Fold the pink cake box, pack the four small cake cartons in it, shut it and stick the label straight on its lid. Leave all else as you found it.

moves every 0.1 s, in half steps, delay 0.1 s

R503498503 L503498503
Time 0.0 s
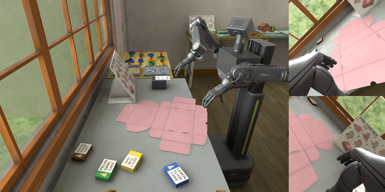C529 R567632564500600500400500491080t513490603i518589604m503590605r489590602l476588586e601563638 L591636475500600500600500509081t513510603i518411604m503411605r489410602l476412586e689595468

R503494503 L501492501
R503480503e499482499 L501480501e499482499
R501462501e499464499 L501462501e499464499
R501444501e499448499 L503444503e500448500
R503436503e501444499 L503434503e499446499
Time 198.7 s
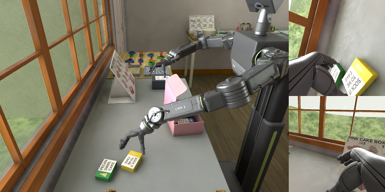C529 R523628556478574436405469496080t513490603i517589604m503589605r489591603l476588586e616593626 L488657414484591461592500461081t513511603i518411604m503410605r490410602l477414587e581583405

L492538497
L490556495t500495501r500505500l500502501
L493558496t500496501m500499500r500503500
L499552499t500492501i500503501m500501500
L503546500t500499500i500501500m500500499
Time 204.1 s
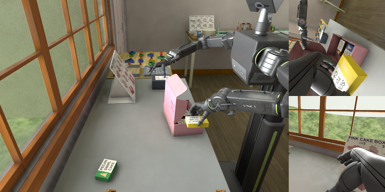C529 R523628556478574436405469496080t513490603i517589604m503589605r489590603l476588586e616593626 L566639446457590500498499400056t512498605i518429605m504429605r490433602l477432592e634576375

L561502629501564499500
L532512648500552497500t501486500r500502500e327480544
L509518653500534497500e308482573
L481524641500500497500
L460526627501470499500
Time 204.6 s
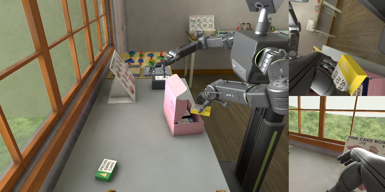C529 R522628556478574436405469496080t513490603i517589604m503589605r489591603l476588586e616593626 L575641474461591515462499408056t513498605i518429605m504429605r490434602l477432592e611574381

L445524614503448500500
L437522608504438502500
L433522604506434503500
L433520598506436503500
L454512571504454504500
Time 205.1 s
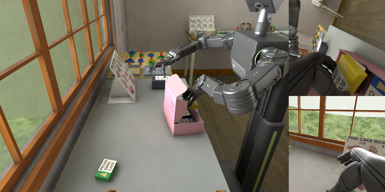C529 R522628556478574436405469496080t513490603i517589604m503589605r489590603l476588586e616593626 L562646497459591499499499400056t513498605i518429605m504429605r490434603l477432592e585586400

L478504537503474503500
hold
hold
hold
hold
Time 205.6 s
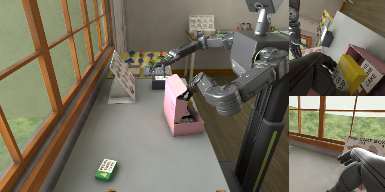C529 R523628556478574436405469496080t513490603i517589604m503589605r489591603l476588586e616593626 L557647504458591493515500401056t513498605i518429605m504429605r490434603l477432592e580594410

hold
L500500500
L500502497
hold
hold
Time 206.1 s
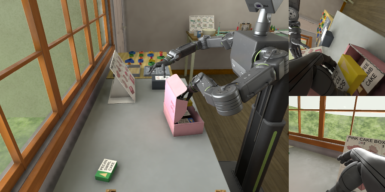C529 R522628556478574436405469496080t513490603i517589604m503589605r489591603l476588586e616593626 L557648504458591494515500401056t513498605i518429605m504429605r490434603l477432592e580594410

L501498499
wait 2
L501528499
L502558496
L502582496
L503584497
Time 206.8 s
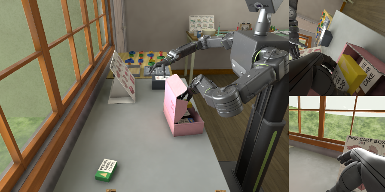C529 R522628556478574436405469496080t513490603i517589604m503589605r489591603l476588586e616593626 L557652504458591494515500401056t513498605i518429605m504429605r490434603l477432592e581597410

L504568499t499486500m500504500e510536510
L504548499e505522509
L504524499
hold
hold
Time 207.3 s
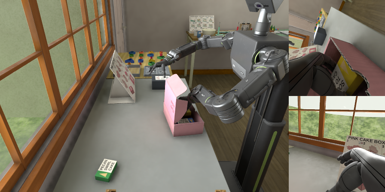C529 R523628556478574436405469496080t513490603i517589604m503589605r489591603l476588586e616593626 L557665504457590494515501401056t511498604i517429605m503429605r489433602l477432592e583604412

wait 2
L502512496t502489500i500505500m500503500
Lt501496500i500502500m500501500r500501500
Lt500501500i500499500m500499500r500499500l500499500
Li500499500m500498500r500498500l500498500
Lt500501500i500498500m500498500r501497501l500497500
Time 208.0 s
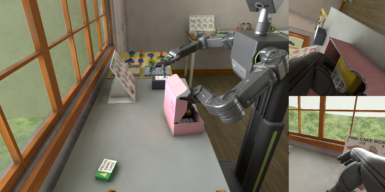C529 R523628556478574436405469496080t513490603i517589604m503589605r489591603l476588586e616593626 L557665504457590495515501401059t510500604i517429605m503428605r488433602l476432592e583604412

Lt500502500i500497500m500497500r501496501
Lt501505500i500493500m500493500r501492501l500496500
Li501491500m500491500r501486501l500491498
Lt502502500r501484501
Lt502499500r502485500l500493497
